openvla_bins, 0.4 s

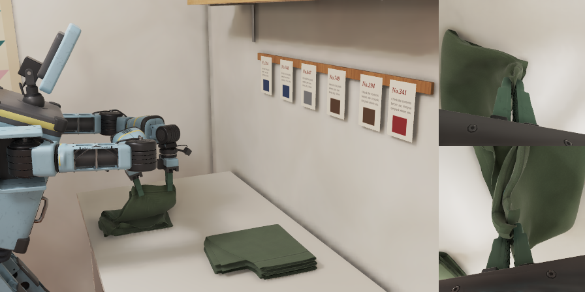R -298 174 1926, 26 91 31, -34 -21 92, 7. L -193 160 1968, 0 98 18, 36 17 -92, 5. Base. Camera 1589, -3 -96 -26

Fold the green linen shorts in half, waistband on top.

138 157 112 158 121 137 13 138 158 112 148 127 136 0 128 128 128
